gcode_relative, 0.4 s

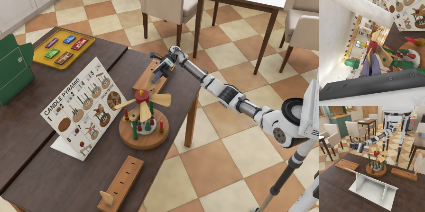R 849 -113 244, 7 100 -5, 57 -8 -82, 3. Base. Camera 418 778 1146, 28 -62 -73, -91 -41 0

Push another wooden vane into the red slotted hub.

G91 G1 X1.4 Y17.1 Z0.6 A0.0 B0.0 C0.0 S0.2
